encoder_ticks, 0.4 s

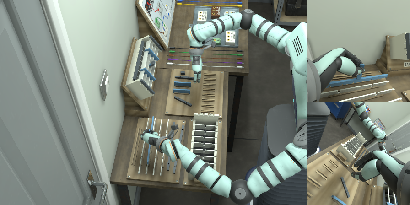R joints 77 66 -50 95 140 -88 -21, 519 -170 172, 0 0 -100, -1 100 0, 14, tips 12 26 104, 18 53 106, 3 53 105. L joints 59 41 -31 78 76 -42 64, 701 110 126, 17 -80 -57, -99 -14 -9, 0, tips 12 -32 104, 17 -45 106, 3 -45 105. Torso joints 183. Base. Camera 462 1104 1523, 13 -63 -76, -99 -14 -6
2926,2798,1479,3132,3643,1047,1811,14,12,26,104,18,53,106,3,53,105,2716,2509,1691,2935,2909,1574,2776,0,12,-32,104,17,-45,106,3,-45,105,183,0,0,2048

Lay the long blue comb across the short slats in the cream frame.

2927,2798,1478,3132,3642,1047,1812,14,12,25,104,18,53,106,3,53,105,2562,2585,1732,3237,2760,1509,3009,0,12,-38,103,17,-43,104,3,-42,103,183,0,0,2048
